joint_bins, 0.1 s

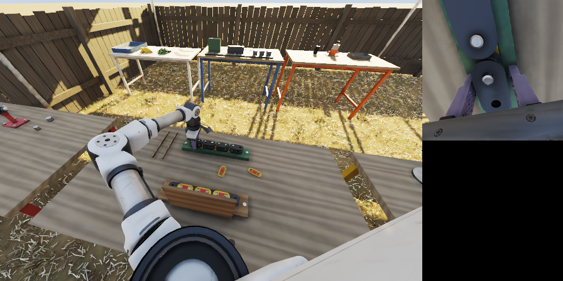R joints -31 94 101 86 85 79 66, 804 -113 38, 0 -1 -100, -87 50 -1, 46. Torso joints 674. Base. Camera 247 -25 618, 67 -22 -71, -31 -95 0

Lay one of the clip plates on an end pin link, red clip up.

127 131 125 129 125 131 128 106 128 128 128 128
